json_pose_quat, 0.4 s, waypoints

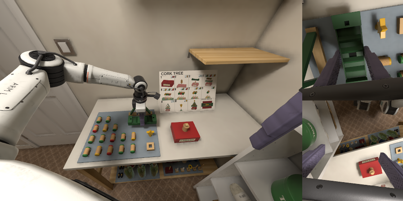R 310 -200 384, 0 0 -100, 0 100 0, 128. L 500 216 69, 0 0 -100, -91 -41 -1, 52. Base. Head 20 41. Camera 149 30 569, 71 26 -66, 35 -94 0
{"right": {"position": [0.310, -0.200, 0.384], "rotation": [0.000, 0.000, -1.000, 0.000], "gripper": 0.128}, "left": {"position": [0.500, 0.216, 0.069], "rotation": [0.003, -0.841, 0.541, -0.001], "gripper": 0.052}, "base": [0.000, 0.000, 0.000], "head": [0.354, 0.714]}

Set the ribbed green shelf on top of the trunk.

{"left": {"position": [0.521, 0.072, 0.129], "rotation": [0.003, -0.841, 0.542, 0.001], "gripper": 0.039}}
